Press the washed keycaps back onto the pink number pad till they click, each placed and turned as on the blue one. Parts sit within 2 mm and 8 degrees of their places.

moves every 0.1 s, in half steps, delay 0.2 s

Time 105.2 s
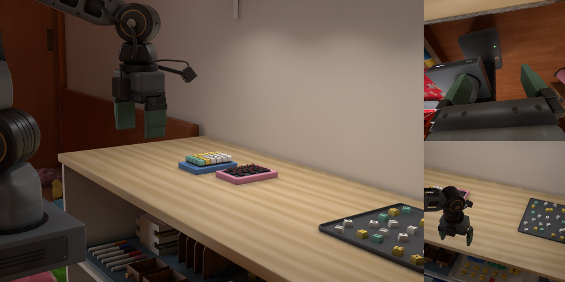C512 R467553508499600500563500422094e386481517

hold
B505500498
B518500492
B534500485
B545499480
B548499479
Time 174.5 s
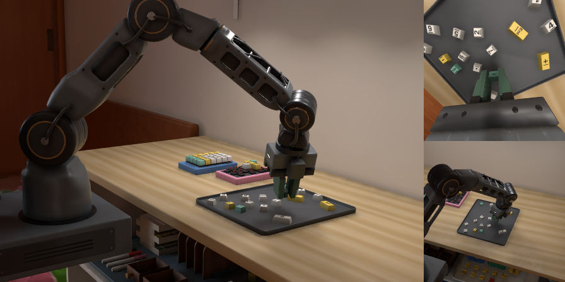C512 R539592544493596527597501523017e471498530

R507486496460504491500
R508492498459506490500
R507496496460506491500
R507498496460504491500
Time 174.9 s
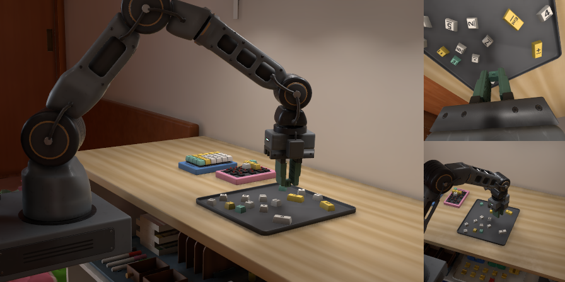C512 R541586543499600498598501520017e467495535

R507500496460504491500
R507498496458504492500
R507498496458506492500
R507506496458506492500
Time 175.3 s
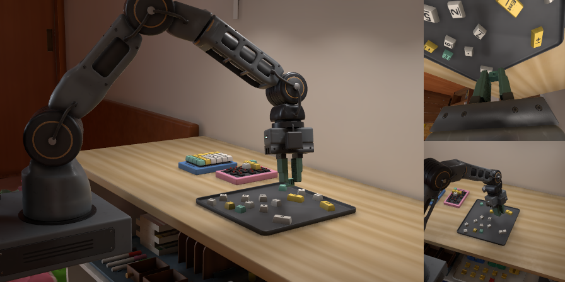C512 R542586542505595468599500516017e468497541

R505518497459504494500
R506526499464504494500
R503532498469504495500
R502532499477502497500
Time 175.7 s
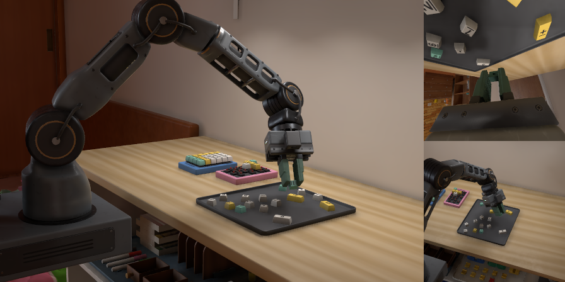C512 R544587541508580440599500513017e472502547

R502528499485500498500
hold
R500506500
hold
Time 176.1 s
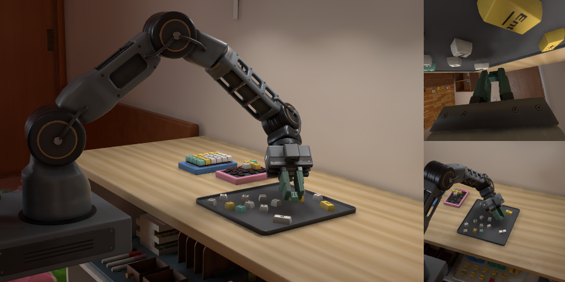C512 R545594541509567427599499511017e477509552

hold
R499512498
R499522498
R500524500498502501500
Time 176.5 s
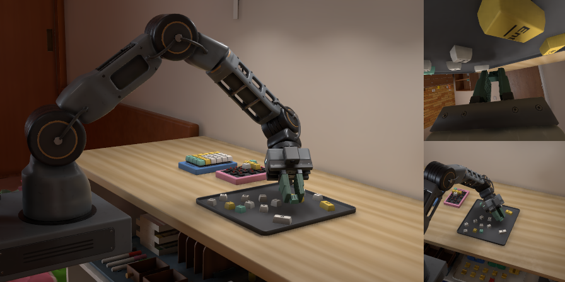C512 R545594541509567426599499511017e478509552

R500518500
R500510500500500500500
hold
hold
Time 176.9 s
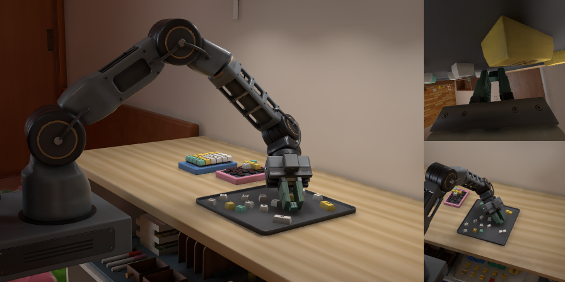C512 R544599541508566426599500510017e480512553

R500500500500500500512
hold
hold
hold
hold
